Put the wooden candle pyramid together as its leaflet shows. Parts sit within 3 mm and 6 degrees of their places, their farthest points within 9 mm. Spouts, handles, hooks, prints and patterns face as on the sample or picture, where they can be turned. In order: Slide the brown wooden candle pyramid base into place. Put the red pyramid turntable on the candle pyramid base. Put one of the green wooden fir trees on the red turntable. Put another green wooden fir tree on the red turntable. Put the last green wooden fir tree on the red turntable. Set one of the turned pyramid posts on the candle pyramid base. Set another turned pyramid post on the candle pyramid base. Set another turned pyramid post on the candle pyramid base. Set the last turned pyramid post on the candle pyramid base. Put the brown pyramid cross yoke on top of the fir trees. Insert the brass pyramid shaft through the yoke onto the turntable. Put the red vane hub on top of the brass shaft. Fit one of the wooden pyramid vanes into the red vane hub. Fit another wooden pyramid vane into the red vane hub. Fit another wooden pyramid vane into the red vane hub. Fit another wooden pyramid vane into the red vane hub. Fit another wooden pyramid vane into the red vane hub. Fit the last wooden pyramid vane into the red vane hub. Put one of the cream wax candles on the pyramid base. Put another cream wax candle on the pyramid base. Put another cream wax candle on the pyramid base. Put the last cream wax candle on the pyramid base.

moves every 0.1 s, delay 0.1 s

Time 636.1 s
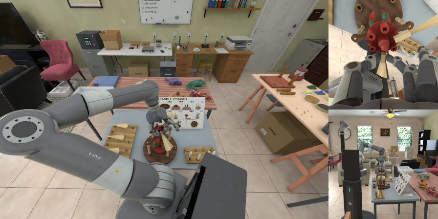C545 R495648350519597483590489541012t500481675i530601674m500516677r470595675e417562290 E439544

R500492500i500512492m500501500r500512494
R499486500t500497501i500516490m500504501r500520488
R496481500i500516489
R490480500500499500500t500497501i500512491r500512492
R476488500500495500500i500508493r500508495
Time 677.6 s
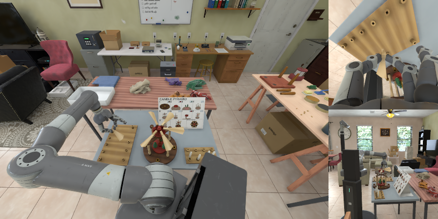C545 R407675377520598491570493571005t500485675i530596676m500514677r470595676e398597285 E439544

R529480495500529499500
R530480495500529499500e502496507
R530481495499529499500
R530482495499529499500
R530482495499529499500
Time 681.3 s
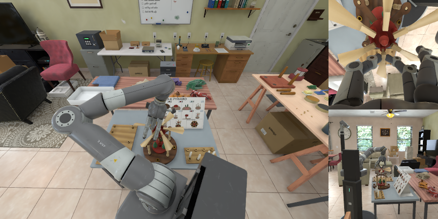C545 R481643361473596492493490401005t500485675i530595676m500514677r470595676e413587321 E439544

R501505500
R501507500
R501509500
R500510500
R500509500
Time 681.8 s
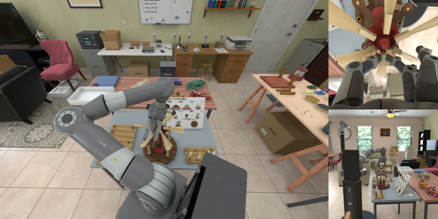C545 R482647361473596492493490401005t500485675i530595676m500514677r470595676e412590322 E439544

R500508500
R499505500500500498500
R498502499500500497500t500522490i500499500m500464480
R498503499500500498500
hold
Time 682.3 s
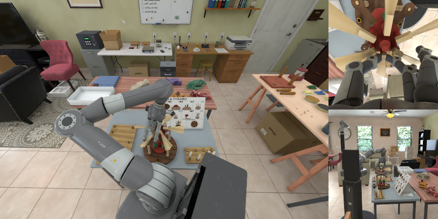C545 R481649361476597493492491401005t500485675i530594676m500514677r470595676e411594321 E439544

R501502500
hold
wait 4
R500500500
R500498500
R501498500500501500500
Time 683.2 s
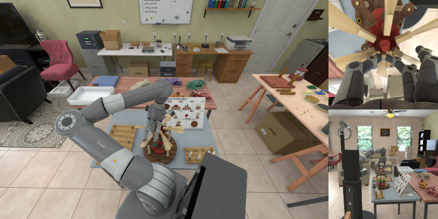C545 R481648361476597493492490401005t500485675i530594676m500514677r470595676e411594321 E439544

R500499500500502500500
R500499500
hold
hold
R500500500
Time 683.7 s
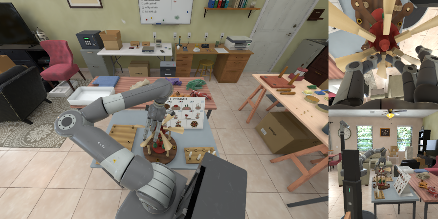C545 R481648361476597493490490401006t500485675i530594676m500514677r470595676e411594321 E439544

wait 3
Rt500512495m500481491
Rt500499500m500499500
Rt500498500m500501500
Rt500497500m500502500
hold
Ri500502499r500502499
R500495500m500501500
R500486500
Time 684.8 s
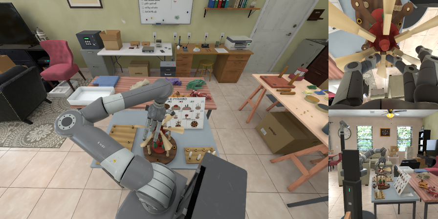C545 R481647361476597493490490401012t500481675i530595675m500517677r470596676e411593321 E439544

R500475500
R500467500t500499500i500512494r500513493
R500468500t500498500i500520489m500501500r500520488
R500476500i500517490r500520488
R500486500t500498501i500515490r500516489
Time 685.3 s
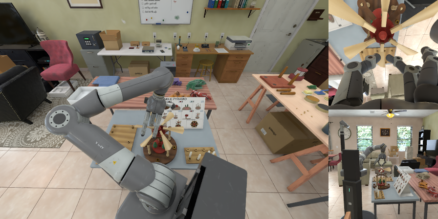C545 R481633361476597493490491401014t500480675i530610668m500518678r470610668e413582317 E439544

R500495500i500511491r500510492
Ri500509493r500506495
hold
Rm500501501r500502498
B497500499
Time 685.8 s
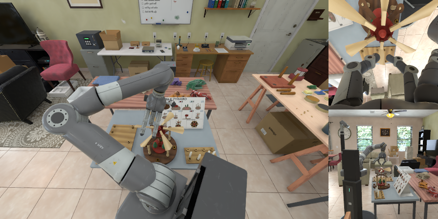C545 R481631361476597493490490401016t500479676i530625657m500518678r470624657e414579316 E439544

B488500497
B476500494
B465500490
B455501487
B446501485
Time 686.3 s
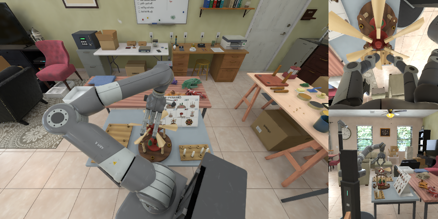C545 R481631361476597493490490401017t500479676i530624657m500519679r470624657e415579316 E439544

B440501485
R501499499 B438501484
B438501483
B440501484
B445501485
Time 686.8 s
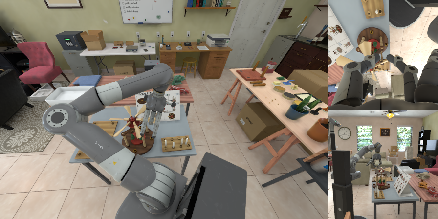C545 R481631361476597493490490401017t500479676i530624657m500519679r470624657e411579317 E439544

B453501488
B462500491
B473500494
B485500495
hold
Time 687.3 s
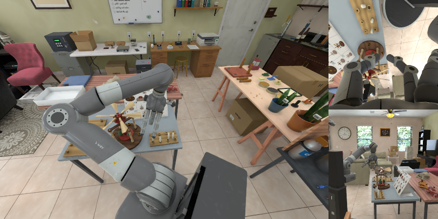C545 R481631361475597493491491401017t500479676i530624657m500519679r470624657e413579316 E439544

hold
hold
hold
hold
Re502492495
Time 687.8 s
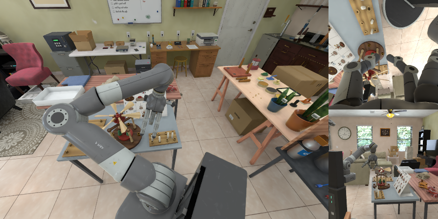C545 R481631361476597493490490401017t500479676i530624657m500519679r470624657e414579316 E439544

Re504484489
Re506479486
Re508478485
Re509478484
Re510477483
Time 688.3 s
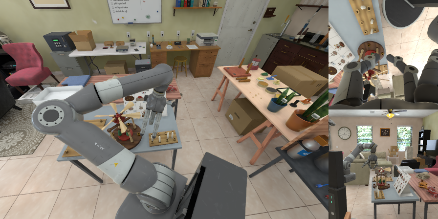C545 R481631361475597493491490401017t500479676i530624657m500519679r470624657e418568308 E439544

Re511477483
Re513477483
Re515476482
Re517476482
Re518477483
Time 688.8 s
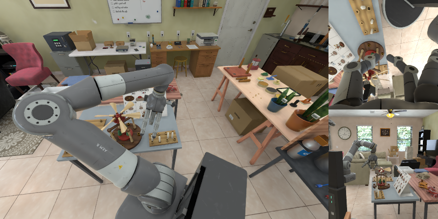C545 R481631361475597493491490401017t500479676i530624657m500519679r470624657e426554299 E439544

Re520477483
Re522478483
Re524479483
Re525479484
Re526480484
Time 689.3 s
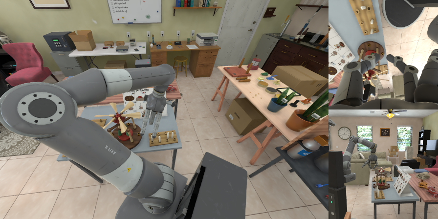C545 R481631361475597493491490401017t500479676i530624657m500519679r470624657e439542290 E439544

Re528481485
Re529483486
Re530484487
Re530486488
Re530487489
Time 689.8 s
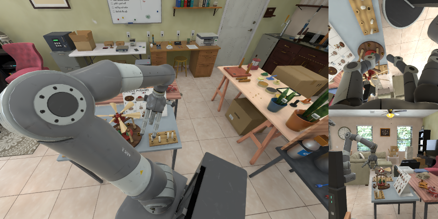C545 R481631361475597493491490401017t500479676i530624657m500519679r470624657e452534284 E439544

Re529489490
Re528491492
Re526493493
Re520495495
hold
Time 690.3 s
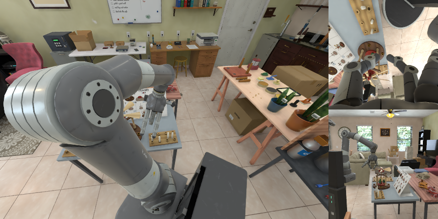C545 R481631361476597493491490401017t500479676i530624657m500519679r470624657e470528278 E439544

hold
hold
Re494501501
Re486503503
Re481505505
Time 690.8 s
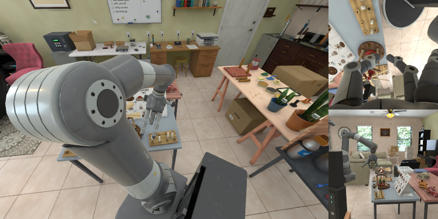C545 R481631361476597493491491401017t500479676i530624657m500519679r470624657e467528279 E439544

Re480506505
Re479507506
Re477508507
Re477509508
Re477510508
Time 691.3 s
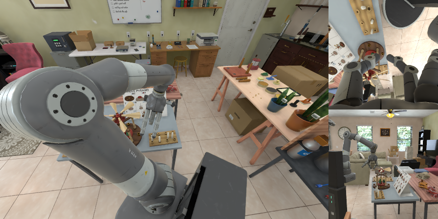C545 R481631361476597493490491401017t500479676i530624657m500519679r470624657e455533282 E439544

Re477511509
Re477512510
Re478513510
Re478514511
Re479514511
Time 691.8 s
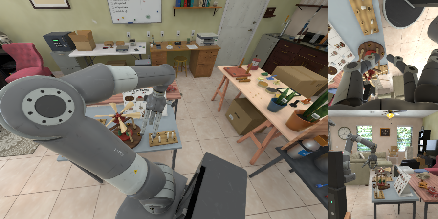C545 R481631361476597493490491401017t500479676i530624657m500519679r470624657e442539288 E439544

Re480515512
Re480516512
Re481516512
Re482516513
Re483517513
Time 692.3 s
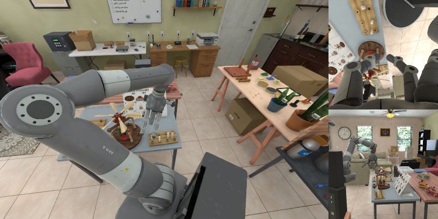C545 R481631361476597493491491401017t500479676i530624657m500519679r470624657e431548294 E439544

Re484517513
R500502500t500496500m500503500e487516513
R500508502500499502500e493510512
R499517505501498504500e501504514
R499528509502495508500e511497520
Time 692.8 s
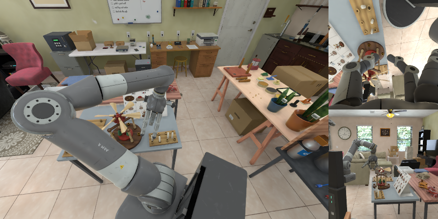C545 R481635362473596493492491401023t500476676i530624657m500522679r470624657e426555302 E439544

R499536511502493511500
R498540512502492513500
R498542512503491514500e526500542
R498542512503491514500e519516550
R498542512502491514500e513530555
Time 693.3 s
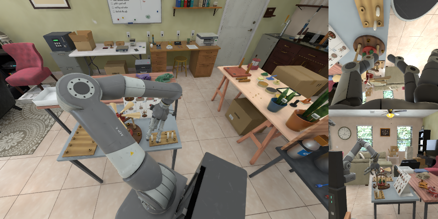C545 R479654368453588491509494401024t500475676i530624657m500522679r470624657e437553318 E439544

R498544513501491514500e517533555
R498545513500491514500e528529552
R499543511500492513500e534522543
R499537508500494510500e530520533
R499528505500496506500
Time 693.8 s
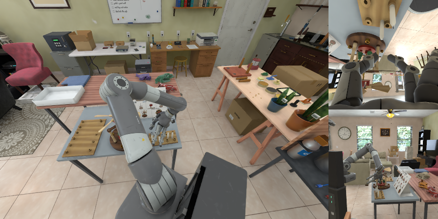C545 R478678374434573481526499404024t500475676i530624657m500522679r470624657e451569346 E439544

R499520502
R500512500
R500505499
hold
hold
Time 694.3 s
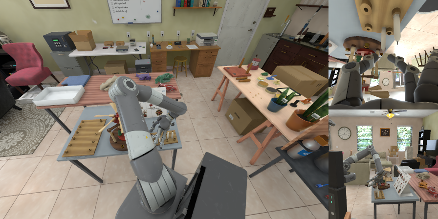C545 R477686375432571479529500404024t500475676i530624657m500522679r470624657e455576353 E439544

hold
hold
R500506500
R500514500
R500518500
R500517500t500505500m500495500
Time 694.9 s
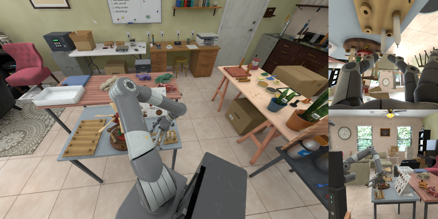C545 R477690375433571479529500404024t500475676i530624657m500522679r470624657e455579355 E439544

R500515500t500506500m500494500
R500513500m500494500
R500507500t500506500m500494500
Rt500506500m500494500
Rt500501499m500498499
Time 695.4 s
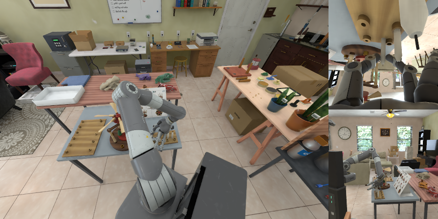C545 R477696375432571480529500404012t500481676i530624657m500516679r470624657e455584358 E439544

Rt500509496i500498501m500484493r500497503
R500495500t500518491i500495504m500470484r500493506
R500490500t500525488i500492506m500462478r500493506
R500488500t500524488i500492506r500492506
R500490500500500501500i500492506r500492506
